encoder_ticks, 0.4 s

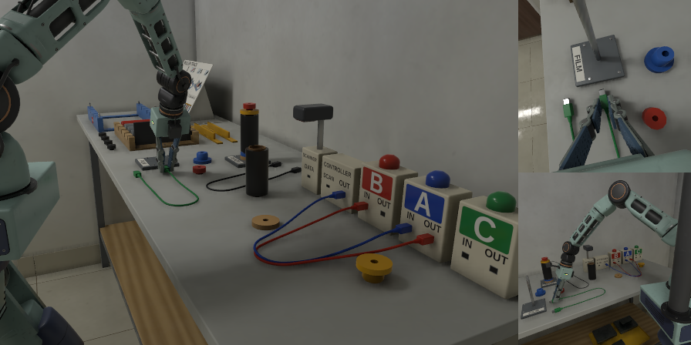R joints -42 47 18 93 13 28 -66, 306 548 878, -12 39 -91, 95 31 0, 16. Torso joints 373. Base. Camera 330 -764 1244, 18 94 -29, 98 -19 0
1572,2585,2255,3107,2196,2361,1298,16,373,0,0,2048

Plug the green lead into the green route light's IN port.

1639,2450,2261,3198,2219,2395,1319,0,373,0,0,2048
